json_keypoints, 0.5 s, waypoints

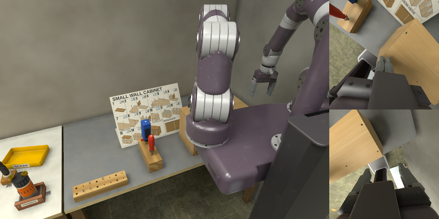R 381 -275 1122, -1 0 -100, -20 -98 0, 80. L 385 82 1050, 13 9 -99, 58 -81 0, 6. Base. Camera -359 435 1659, 79 -22 -57, -27 -96 -2
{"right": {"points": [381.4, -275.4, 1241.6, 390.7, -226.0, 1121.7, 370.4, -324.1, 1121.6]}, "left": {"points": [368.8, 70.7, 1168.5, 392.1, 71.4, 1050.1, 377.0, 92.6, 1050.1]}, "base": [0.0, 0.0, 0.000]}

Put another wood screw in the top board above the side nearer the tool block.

{"right": {"points": [381.2, -275.4, 1241.7, 390.6, -226.1, 1121.7, 370.3, -324.2, 1121.6]}, "left": {"points": [368.3, 70.2, 1156.9, 389.7, 73.5, 1038.5, 378.1, 89.8, 1038.5]}}
